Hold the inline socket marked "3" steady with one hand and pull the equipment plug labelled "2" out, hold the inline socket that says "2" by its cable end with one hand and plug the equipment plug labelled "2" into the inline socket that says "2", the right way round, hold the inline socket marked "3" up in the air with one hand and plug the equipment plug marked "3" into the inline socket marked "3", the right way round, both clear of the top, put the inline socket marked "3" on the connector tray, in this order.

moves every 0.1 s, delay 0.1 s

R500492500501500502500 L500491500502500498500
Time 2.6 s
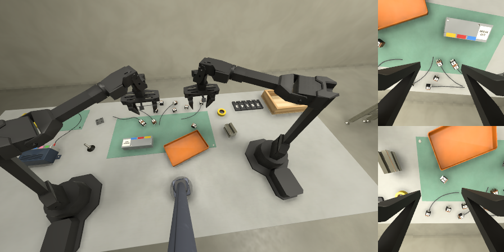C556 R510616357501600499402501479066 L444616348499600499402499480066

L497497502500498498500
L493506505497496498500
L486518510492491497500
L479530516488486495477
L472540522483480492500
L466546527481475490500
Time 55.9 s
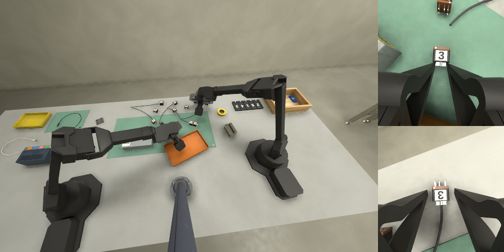C556 R520661410513586550598497480043 L457662346464588530570504571020

hold
hold
hold
R500499501500500501460 L503479504503500496480
R500499501500500501460
R500499501500500500460
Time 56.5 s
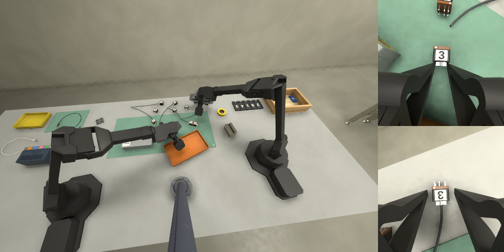C556 R520661410513586550598497480041 L457663346464589530570504571016

hold
hold
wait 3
R498481502502500502500 L504474504
R496464503503500503500 L506470504
R496447503504500503500 L506466505
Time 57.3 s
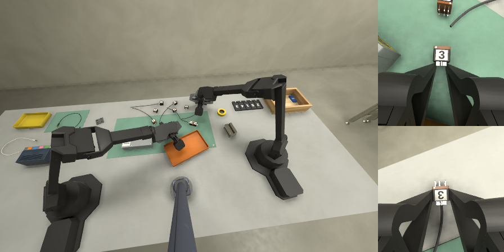C556 R520661410513586549598497480024 L457663346464589530570504571015

R495429504 L508461505503499495500
R494414504 L508455506502498491500
R495408502504501506500 L507449506502496488500
R496408499502505510500 L506444507501495486500
R496413497500510516500 L505441508501494484500
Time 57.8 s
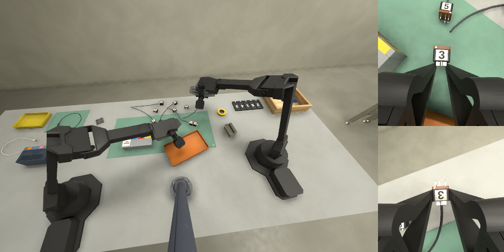C556 R520644410514586549598495480024 L457657346466590527568504573015

R493423493496519525500 L505439509500491480500
R488432489491527533500 L505437511499488475500
R482440483485536540500 L506435511499486472500
R477445479480540544500 L506434512498485470500
R474447476475543544500 L506435510498485469500
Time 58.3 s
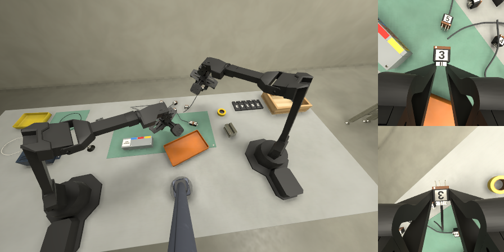C556 R516626405498594533583520448024 L458644348484597518557495582015

R473449475471543543500 L505436508497484468500
R473456474465543538500 L504434509497484468500
R473463474461542534500 L503433508497484468500
R473467473456540530500 L502434509497484468500
R474470472452538527500 L502434508497485469500
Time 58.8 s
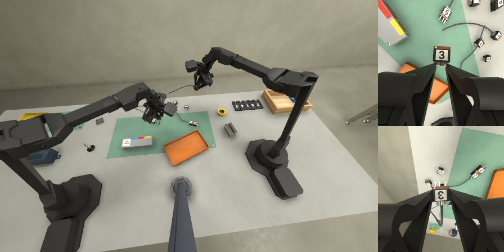C556 R505618395462593500526510404024 L460627351517598509535486593015

R474470473448536524500 L501434508497485469500
R475473473444533520500 L500434508497485469500
R476477473441529516500 L500434508497486470500
R476479473438526514500 L501433508497486470500
R477481474436522511500 L500432509497487470500
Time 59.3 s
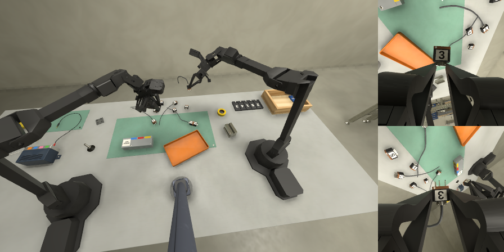C556 R495608385431564468485443419024 L461610355550586507511486598015

R477483475435519509500 L499428510497487469500
R478484477434515507500 L499416512496485465500
R478485478433512505500 L502407515495484462500
R478486478432509504500 L509415516495486465500
R478487478432506503500 L517431516496490472500
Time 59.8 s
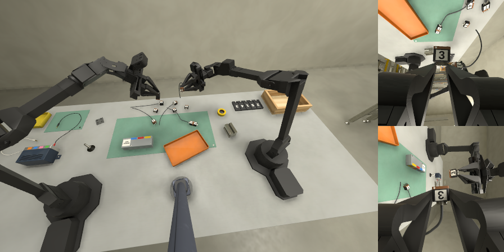C556 R486603375416518449480402498024 L463590361578562511488499599015

R479488479432504502500 L520449511498494482500
R479490480432501501500 L519467508
R480493481432499501500 L515482505
R480495481433497502500
R479495482439496502500
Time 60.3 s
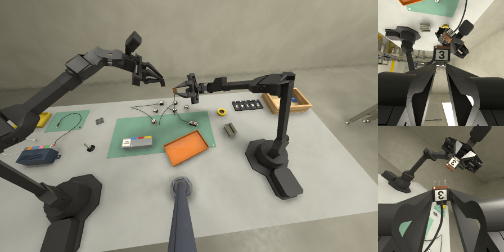C556 R478601368413472459482441578024 L469577365587547514481506598015

R479492484448496502500
R481476485463496504500
R484461487477497506500
R488459490
R492459493
